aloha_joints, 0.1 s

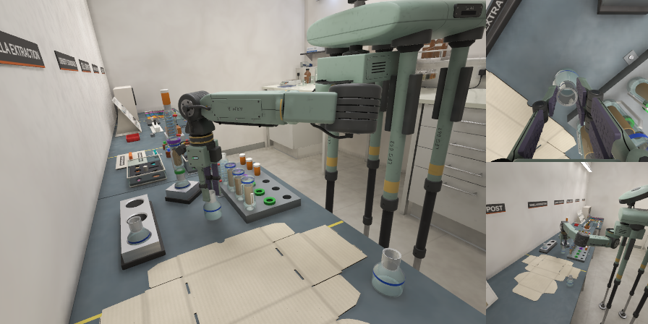R joints -58 102 85 110 77 91 -8, 688 12 870, 0 0 -100, -71 -70 0, 28. Torso joints 609. Base. Camera 831 650 1200, -34 -87 -36, -91 40 -8
[-1.005, 1.772, 1.478, 1.921, 1.352, 1.589, -0.138, 0.23, 0.609, 0.000, 0.000, 0.000]

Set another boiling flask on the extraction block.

[-0.983, 1.817, 1.427, 1.861, 1.296, 1.637, -0.117, 0.20, 0.609, 0.000, 0.000, 0.000]
